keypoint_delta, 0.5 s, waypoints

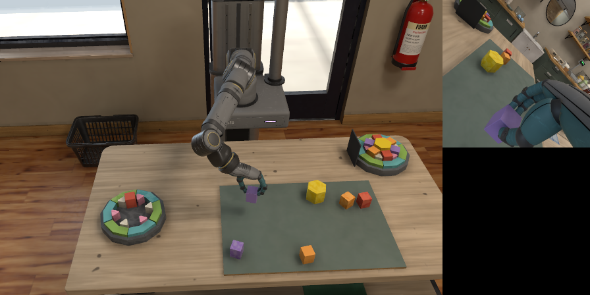R 81 866 804, 13 99 -2, 97 -13 -22, 27, tips 13 20 104, 20 59 105, 6 59 105. Base. Camera 974, -1 66 76, 100 1 0

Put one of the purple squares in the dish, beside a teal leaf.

R499500500514498497486502503t501511497i499496499m500493498 B500379502
